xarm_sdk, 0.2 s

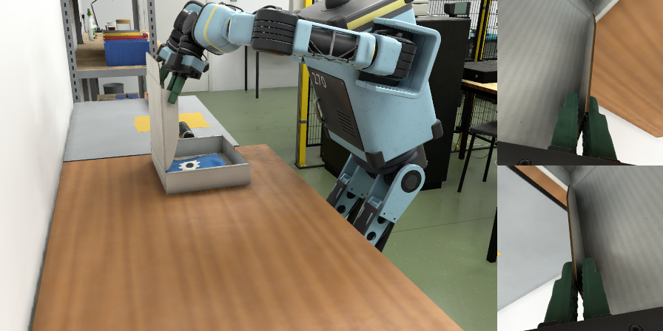R 592 -203 270, 45 -27 -85, 51 86 0, 7. L 590 47 271, 46 26 -85, -49 87 0, 7. Base. Camera 747 1345 561, -26 -90 -35, -96 28 0
right.set_servo_cartesian([592.0, -202.8, 270.5, -179.9, 31.4, 149.3])
right.set_gripper_position(54)
left.set_servo_cartesian([589.8, 47.2, 270.5, 179.9, 32.2, -150.5])
left.set_gripper_position(53)
base.move(0.0, 0.0, 0.0)

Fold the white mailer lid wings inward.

right.set_servo_cartesian([594.7, -197.7, 270.5, -179.9, 31.4, 142.8])
right.set_gripper_position(64)
left.set_servo_cartesian([592.0, 41.9, 271.5, 179.9, 32.2, -144.0])
left.set_gripper_position(63)
base.move(-0.2, -0.2, 0.0)
